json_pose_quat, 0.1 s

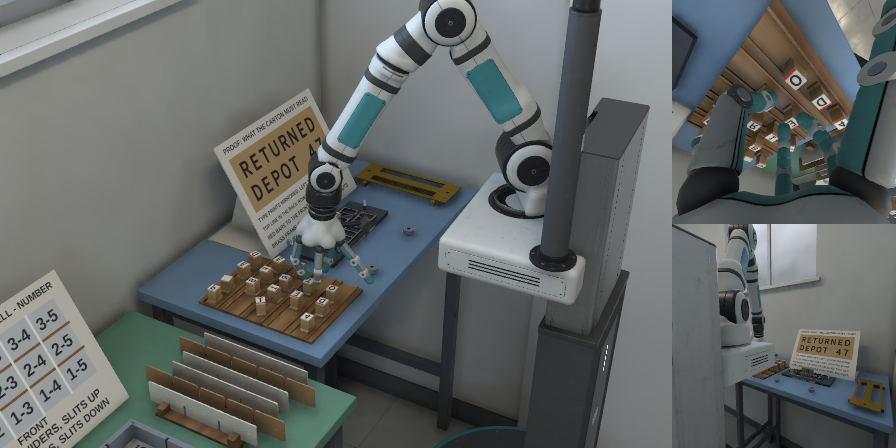R 445 210 84, 7 3 -100, 17 99 4, 33, tips 0 -25 147, 113 -37 129, 14 20 147, -14 20 147, -110 -35 132. Base. Camera -392 1678 1220, 41 -76 -51, -88 -47 -1
{"arm": {"position": [0.445, 0.210, 0.084], "rotation": [0.036, 0.084, 0.996, 0.016], "gripper": 0.033, "thumb": [0.000, -0.025, 0.147], "index": [0.113, -0.037, 0.129], "middle": [0.014, 0.020, 0.147], "ring": [-0.014, 0.020, 0.147], "little": [-0.110, -0.035, 0.132]}, "base": [0.000, 0.000, 0.000]}

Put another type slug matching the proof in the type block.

{"arm": {"position": [0.430, 0.261, 0.084], "rotation": [0.041, 0.158, 0.987, 0.015], "index": [0.113, -0.036, 0.129], "ring": [-0.015, 0.020, 0.147], "little": [-0.113, -0.036, 0.129]}}
